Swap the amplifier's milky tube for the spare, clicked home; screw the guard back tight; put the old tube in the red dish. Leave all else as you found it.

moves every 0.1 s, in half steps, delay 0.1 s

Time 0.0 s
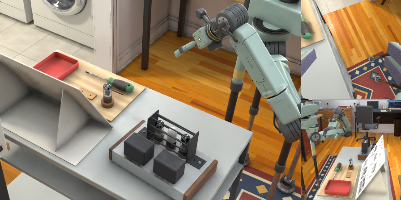C541 R542715562466578552582497557120e616732494

hold
R500494500
R500480500e500480500
R500466500e500466500
R500460500e500460500
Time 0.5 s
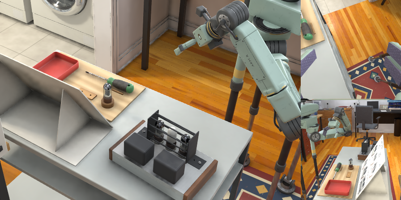C541 R542710562466578552582497557120e616727494

R500464500e503462501
R500474500e500474500
Re498488501
hold
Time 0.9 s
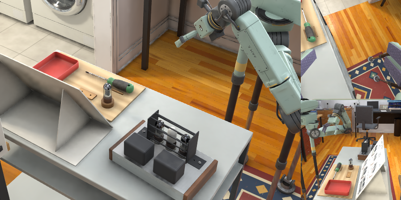C541 R542706562466578552582497557120e616722494

hold
hold
hold
B500497502
B501492506
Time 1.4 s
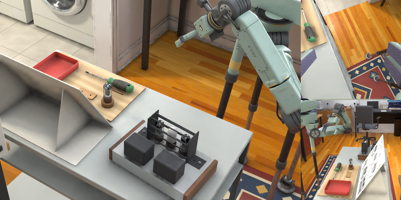C541 R542705562466578552582497557120e616722495

B501485510
B501479514
B502472519
B503468522
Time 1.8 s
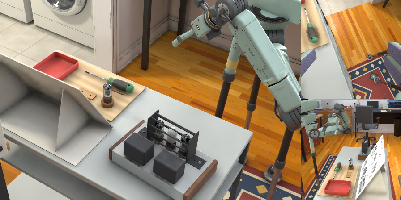C541 R538705563464578551580497561120e614722498

B503463525
B503462526
B504460528
B504459528
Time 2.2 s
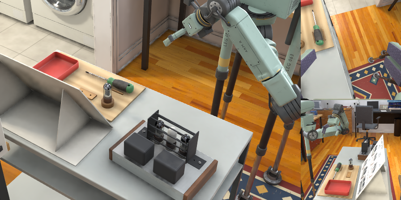C541 R530705564460578548575497567120e611722506

B504460528
B503462527
B503465524
B502470520
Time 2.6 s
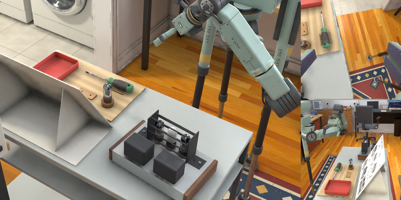C541 R521705564456578544569497572120e607722513

B502475517
B502481514
B501487510
B500494504
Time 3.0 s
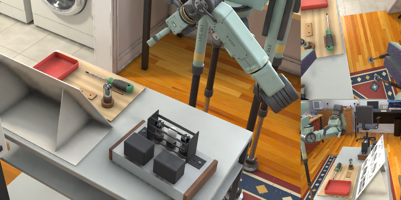C541 R517706564455578543566497575120e605722516

hold
hold
hold
hold
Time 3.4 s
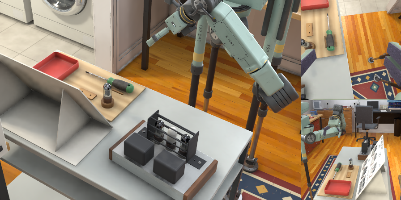C541 R517705564454578543566497575120e605722516

E496502
E476514
E445531
E413549
E394559
